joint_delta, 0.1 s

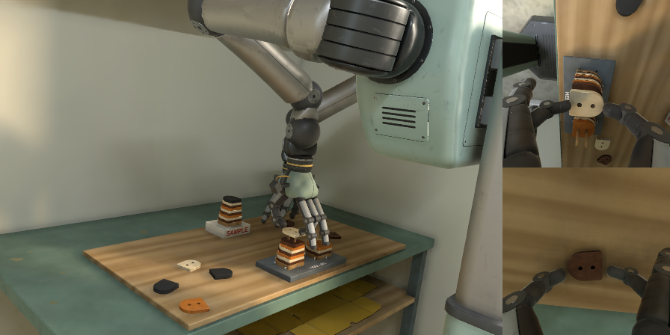R joints 89 31 -126 75 -54 8 34, 585 -275 30, -1 0 -100, -22 98 0, 55, tips 0 -37 133, 23 101 131, 0 36 135, -23 102 129. L joints 100 2 -121 117 -58 -4 21, 345 -7 107, -1 0 -100, 100 1 -1, 41, tips 0 31 129, 23 -78 145, 0 -28 131, -23 -78 145. Torso joints 808. Base. Camera -311 822 444, 69 -70 -18, -70 -71 10

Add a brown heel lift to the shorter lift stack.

R489495499488507499496499t500501499i500502499m500499499r500500500 L494500496494502500495485t500489495i500500500m500518492r500499499 B500500500
